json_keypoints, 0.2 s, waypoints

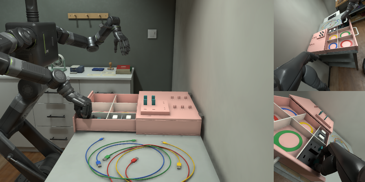R 354 -362 864, 4 -1 -100, 100 2 4, 4, tips 15 33 124, 16 59 125, 6 45 63, -10 43 56, -22 42 51. L 456 214 1086, 0 0 -100, -57 82 0, 96, tips 15 12 123, 21 -106 124, 4 -106 125, -13 -107 122, -28 -104 102. Base. Camera 641 -1363 1324, -4 95 -31, 100 4 0
{"right": {"points": [348.4, -360.6, 983.8, 341.7, -362.4, 863.4, 365.4, -362.0, 864.4], "thumb": [14.5, 33.0, 123.9], "index": [15.8, 58.6, 125.0], "middle": [6.4, 44.8, 62.7], "ring": [-10.5, 42.8, 56.1], "little": [-22.0, 41.8, 51.0]}, "left": {"points": [455.7, 214.0, 1205.9, 422.9, 261.5, 1085.8, 489.0, 166.2, 1086.1], "thumb": [15.0, 12.0, 123.1], "index": [21.1, -105.7, 124.2], "middle": [4.0, -106.2, 125.3], "ring": [-12.6, -106.9, 121.5], "little": [-28.2, -104.4, 102.2]}, "base": [0.0, 0.0, 0.000]}

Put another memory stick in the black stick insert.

{"right": {"points": [348.1, -361.5, 981.3, 343.5, -362.7, 861.0, 363.5, -362.6, 861.9], "thumb": [17.5, 57.8, 114.0], "index": [20.0, 35.8, 114.5], "middle": [6.4, 44.9, 62.7], "ring": [-9.8, 42.3, 55.9], "little": [-21.3, 40.9, 51.6]}, "left": {"points": [455.6, 213.9, 1205.9, 422.8, 261.5, 1085.8, 489.0, 166.2, 1086.0]}, "base": [0.0, 0.2, 0.000]}
